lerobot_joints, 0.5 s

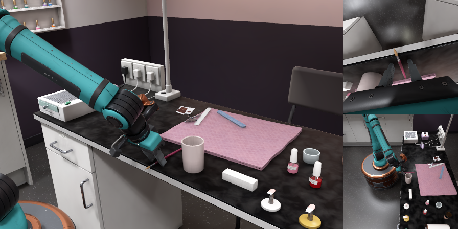R joints 13 -4 129 35 45 -81, 606 -29 15, 34 34 -88, -71 71 0, 36. Camera 635 -939 529, 2 93 -38, 100 -4 -5
{"j1.pos": 12.5, "j2.pos": -4.2, "j3.pos": 128.7, "j4.pos": 35.0, "j5.pos": 44.8, "j6.pos": -80.7, "grip.pos": 33}

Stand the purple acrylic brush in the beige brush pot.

{"j1.pos": 12.5, "j2.pos": -4.1, "j3.pos": 128.5, "j4.pos": 34.6, "j5.pos": 45.3, "j6.pos": -80.1, "grip.pos": 0}
